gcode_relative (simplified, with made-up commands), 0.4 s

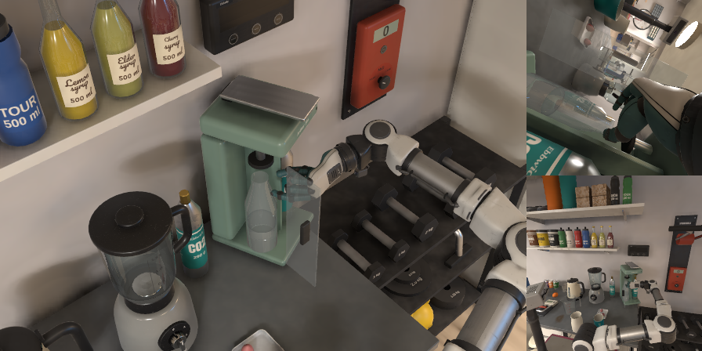R 810 -289 1110, 76 61 -21, -63 78 0, 28, tips 15 17 124, 16 75 125, 6 44 67, -10 41 59. Camera 80 324 2054, 57 -44 -69, -63 -77 -2

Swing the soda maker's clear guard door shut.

G91 G1 X-46.0 Y-39.2 Z8.0 A0.0 B0.0 C0.0 S28.5
M100 (index) -1.0 0.9 0.0
M100 (middle) 0.0 -1.0 4.7
M100 (ring) 0.0 0.0 3.5
